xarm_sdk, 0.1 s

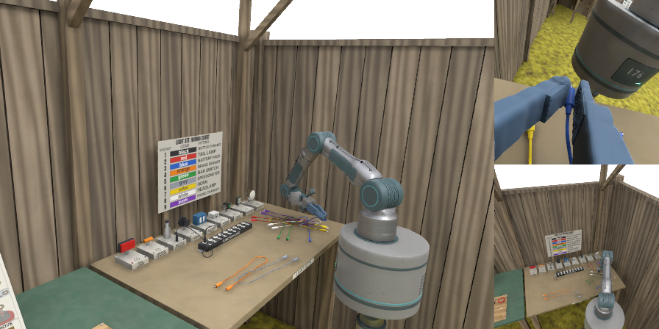R 335 -260 933, -90 26 -36, 22 97 13, 10. Base. Camera -196 1503 1619, 48 -85 -23, -87 -50 5
arm.set_servo_cartesian([335.3, -260.4, 932.8, 160.1, -67.6, -174.5])
arm.set_gripper_position(92)
base.move(0.0, 0.0, 0.0)

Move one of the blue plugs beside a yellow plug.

arm.set_servo_cartesian([325.9, -290.2, 931.5, 159.9, -67.7, -164.3])
arm.set_gripper_position(50)
base.move(0.0, -0.3, 0.0)
